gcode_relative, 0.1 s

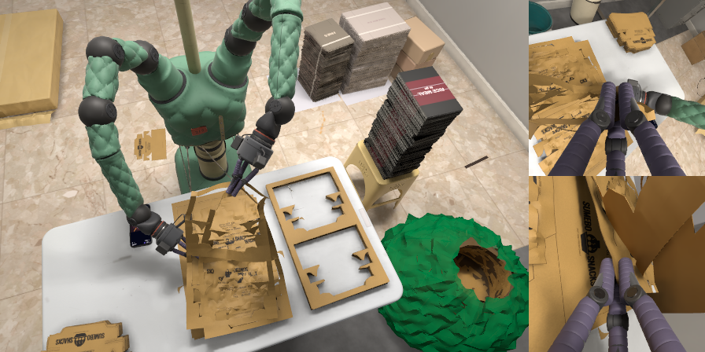R 704 -162 837, 69 62 -38, 28 25 93, 5. L 663 -17 1180, 50 -68 -54, -12 -67 73, 5. Camera 1064 -86 1989, -45 18 -87, 30 95 4

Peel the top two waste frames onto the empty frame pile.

T1 G91 G1 X0.0 Y0.0 Z0.0 A0.0 B0.0 C0.0 S0.0
T2 G91 G1 X0.0 Y0.0 Z0.0 A0.0 B0.0 C0.0 S0.0
